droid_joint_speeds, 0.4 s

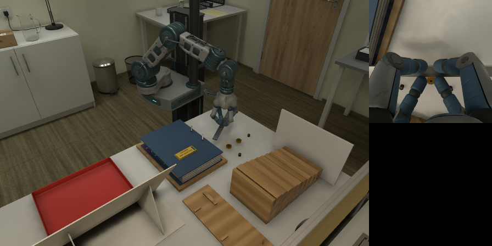R joints -29 -75 34 83 0 63 -53, 92 515 855, 0 0 -100, -92 38 0, 23, tips 0 -20 155, 20 0 155, 0 22 155, -22 0 155. Torso joints 507. Base. Camera 929 1134 1597, -55 -59 -59, -72 69 -1

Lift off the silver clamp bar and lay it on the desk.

[-0.12, -0.03, 0.24, -0.13, 0.00, -0.12, 0.88, 0.95, 0.000, 0.000, 0.000, 0.000, 0.000, 0.000, 0.000, 0.000, 0.000, 0.000, 0.000, 0.000, 0.000, 0.000, 0.000, 0.000]
